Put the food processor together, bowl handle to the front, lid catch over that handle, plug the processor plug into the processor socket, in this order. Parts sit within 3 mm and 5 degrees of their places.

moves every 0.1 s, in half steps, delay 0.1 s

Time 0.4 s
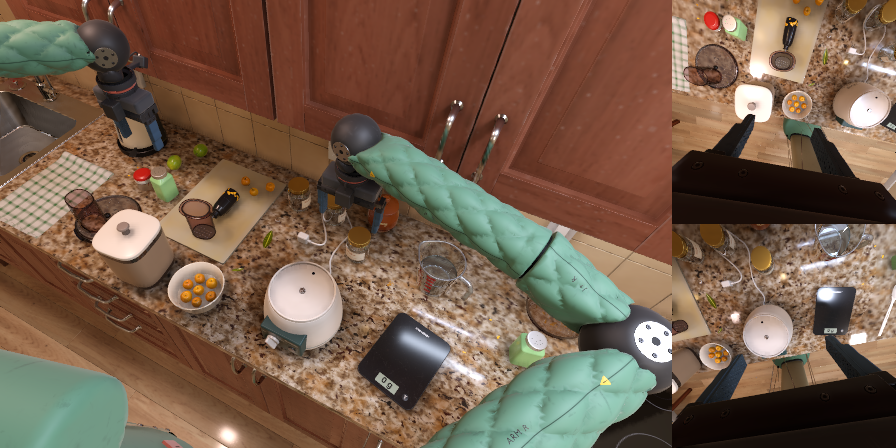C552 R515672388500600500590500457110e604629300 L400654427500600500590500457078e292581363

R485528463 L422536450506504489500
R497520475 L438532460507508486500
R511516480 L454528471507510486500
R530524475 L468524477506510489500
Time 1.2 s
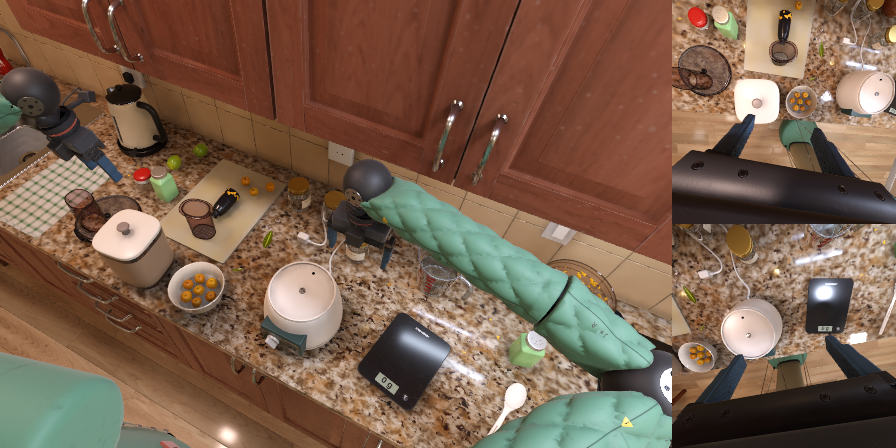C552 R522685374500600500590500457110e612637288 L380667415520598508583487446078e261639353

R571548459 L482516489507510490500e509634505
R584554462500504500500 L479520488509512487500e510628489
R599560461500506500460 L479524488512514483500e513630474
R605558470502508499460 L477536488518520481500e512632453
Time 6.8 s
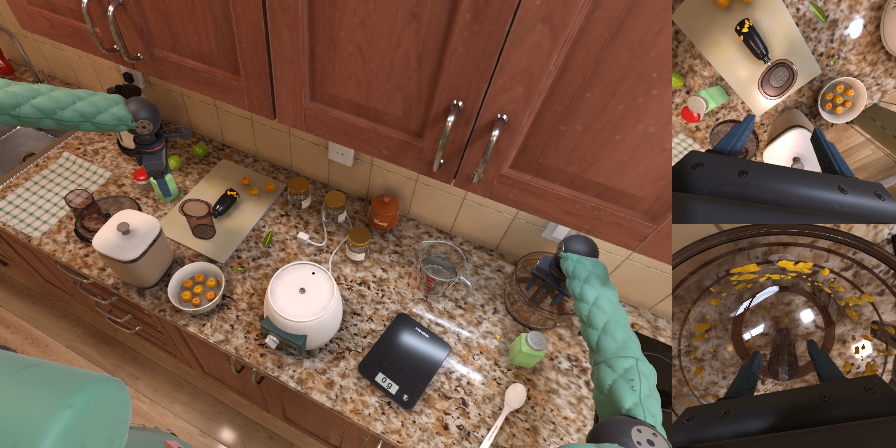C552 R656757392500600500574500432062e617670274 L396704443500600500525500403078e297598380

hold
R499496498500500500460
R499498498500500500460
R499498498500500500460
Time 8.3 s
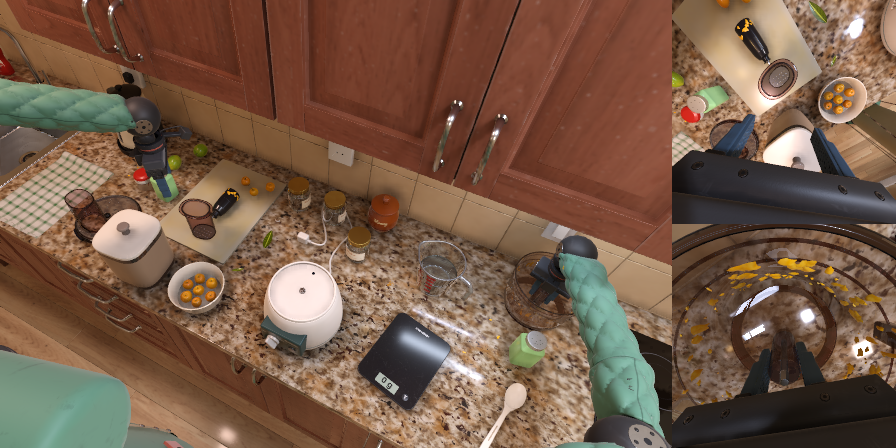C552 R656757392500600499574500432035e617670274 L396704443500600500525500403078e297598380

R499496498
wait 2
R499496498
L497496497
L495496498
L491494500
L489494501503500501500
L487494500
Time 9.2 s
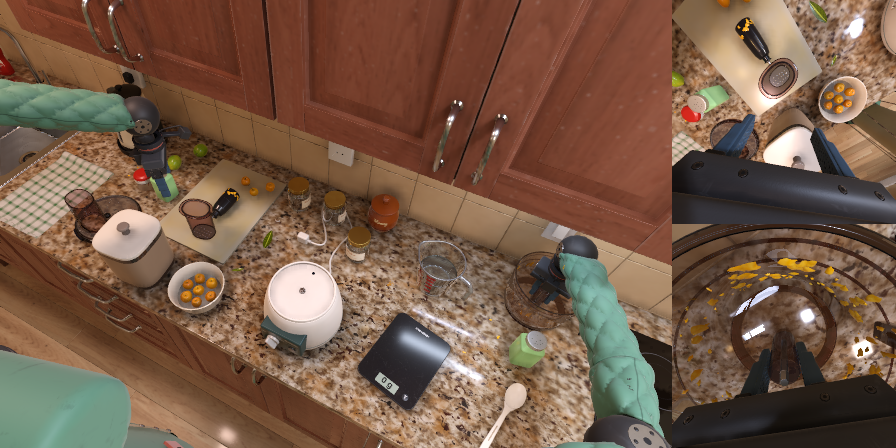C552 R656757392500600499574500432035e617670275 L396704444500600500525500403078e297598380

L484492499e512492508
L480490500e511492506
L479488503e509494505
L475490503501500502500e506496504
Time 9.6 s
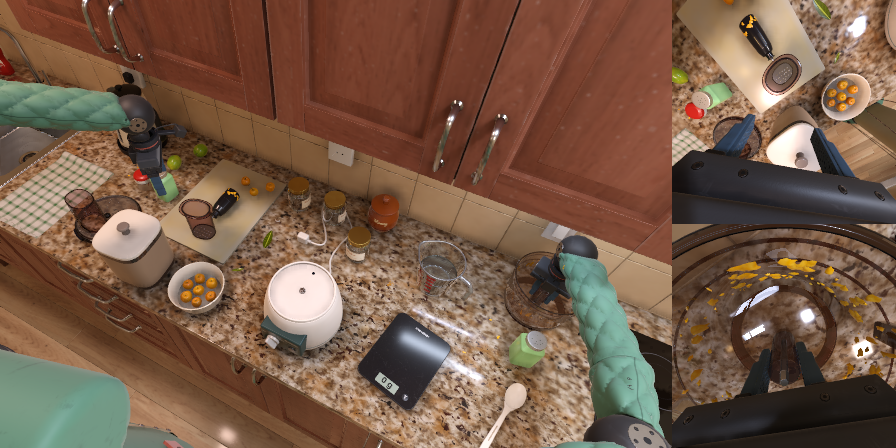C552 R656757392500600499574500432035e617670275 L393703444500600501525501403078e295597378

L472488502e505494502
L472486502503500501500e502494499
L470486501503500501500e501496497
L468486502e501496497
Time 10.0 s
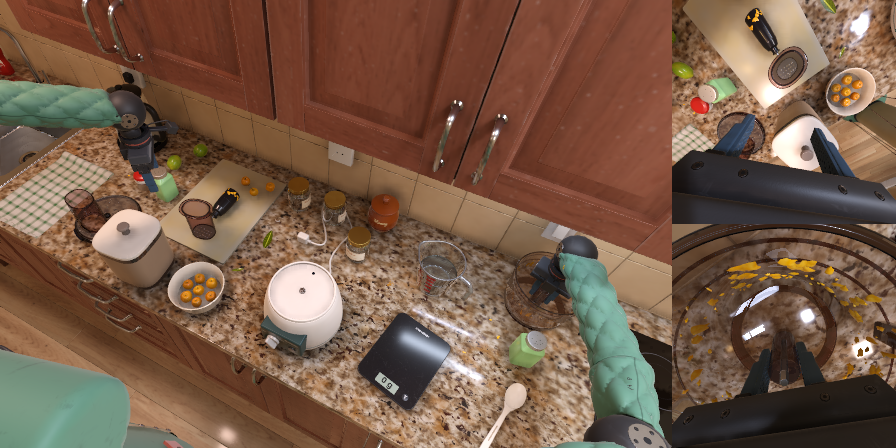C552 R656757392500600499574500432035e617670275 L388701445499600502525502403078e292597375

L465486501503500501500e500496496
L463486501e498494495
L461486500e498496495
L461486500501502502500e498496495
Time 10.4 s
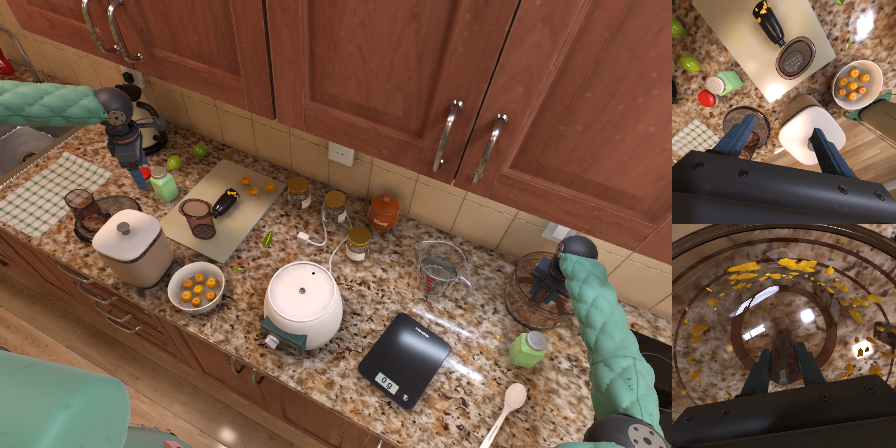C552 R656757392500600499574500432035e617670275 L381698446499600503525504403078e287598370

L460488499e496498495
L458486499503500501500e494498492
L458488499503500501500e494500492
L457488498e494502492
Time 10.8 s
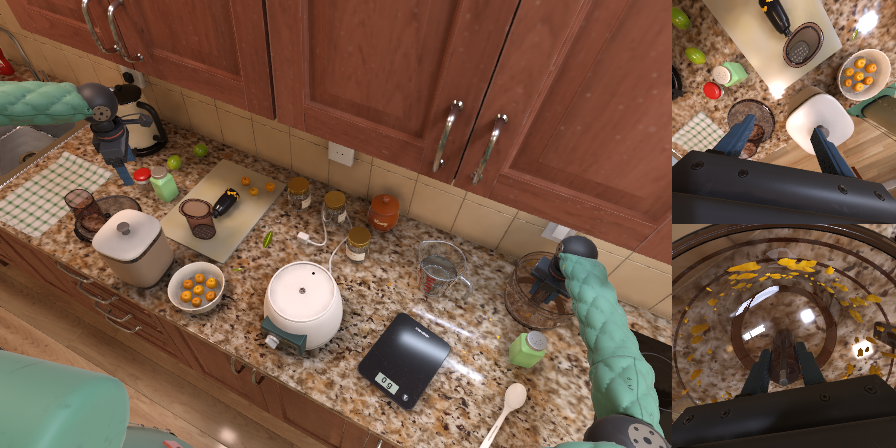C552 R656758392500600500574500432035e617670275 L372696447498600504524504403078e282599365

L456488496501502502500e492502493
L456490496e492502493
L457492493500502500500e491504491
L457494493e489508490
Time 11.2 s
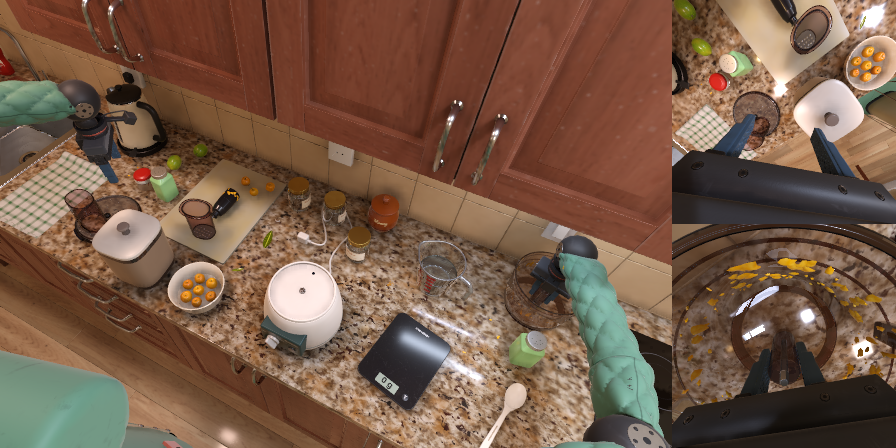C552 R656758392500600500574500432035e617670275 L364694447498600505523505403078e276601359

L457494493502502499500e489512490
L459494492502504499500
L460496490500504500500
L462498489500504500500
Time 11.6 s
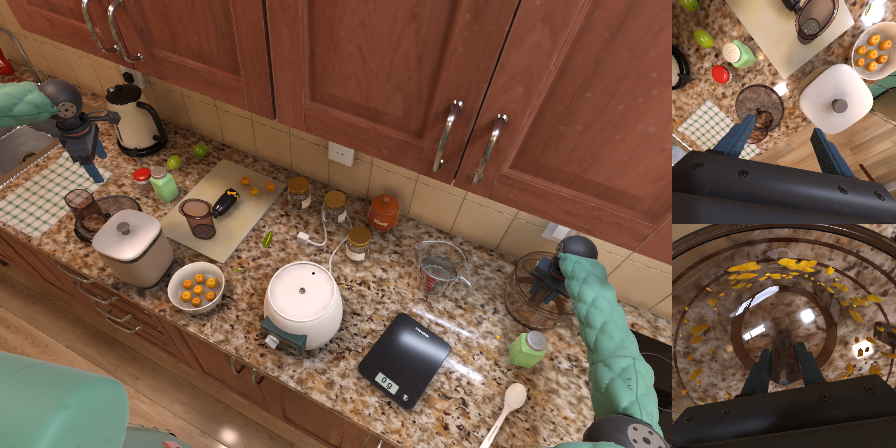C552 R656758392500600500574500432035e617670275 L355694446499600506520506402078e271605353

L465500490499504498500e487522495
L466502489499504498500e485530496
L468504488499504498500e486534498
L471506489499506498500e487538500
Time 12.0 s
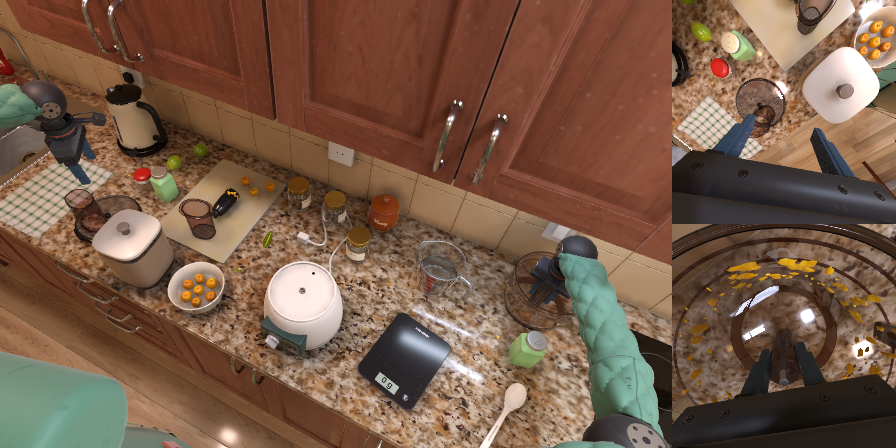C552 R656758392500600499574500432035e617670275 L347695445501600505518505402078e266609348

L475506489499508498500e487540501
L479508488499508498500e486548502
L483510488499508498500e485556505
L486512489498508496500e485560507
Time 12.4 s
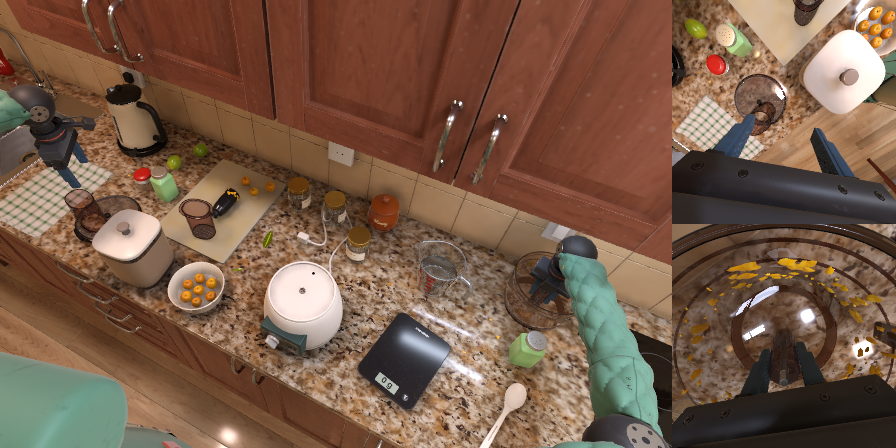C552 R656758392500600499574500432035e617670275 L341697443503600504512504401078e261616343

L487512491498510496500e486562508
L491512491499510498500e488566512
L496512491499510498500e489570514
L498514490497512497500e493570519
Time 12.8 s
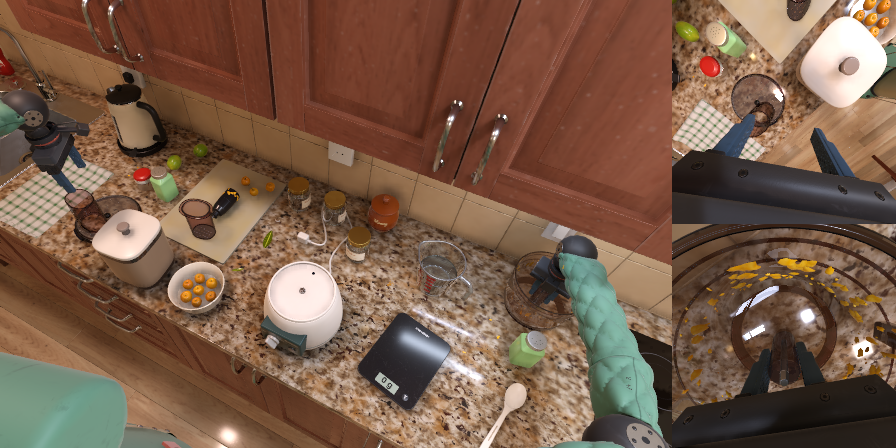C552 R656758392500600499574500432035e617670275 L339700442505600503506503400078e259621341

L503514492498512496500e492570517
L506514493499512498500e497568521
L510512493499514498500e500564524
L511512495498514496500e499566522
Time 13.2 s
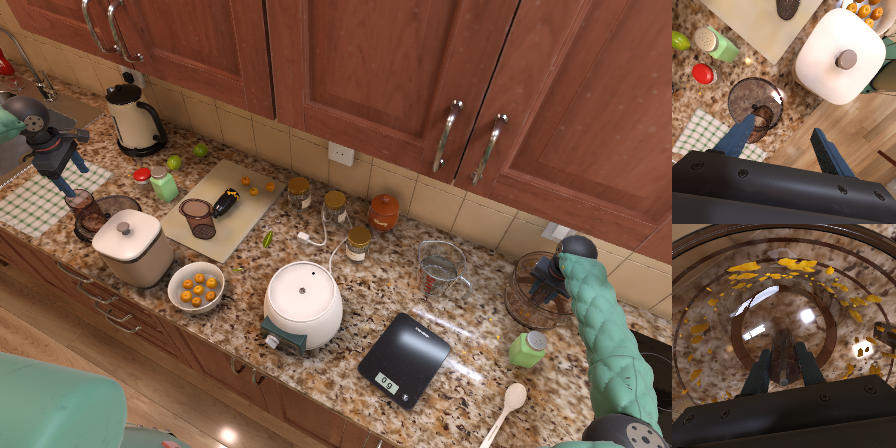C552 R656758392500600499574500432035e617670275 L340703441508600501498501400078e257630341

L514510496498514496500e504562527
L516510497499514498500e504560527
L519510498499514498500e508560532
L522506499501514497500e510552533
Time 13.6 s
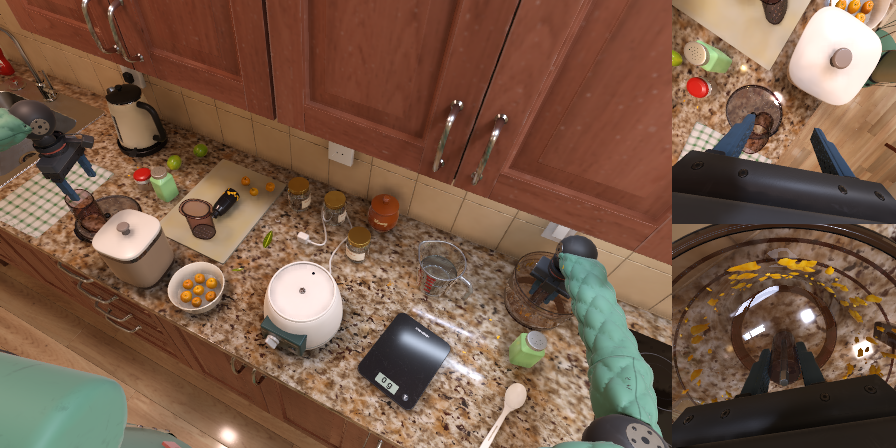C552 R656758392500600500574500432035e617670275 L342707441510599499487500401078e256638343

L522508499499516498500e511552534
L524504500502516499500e512550536
L525504502502516499500e514546535
L527502501500516500500
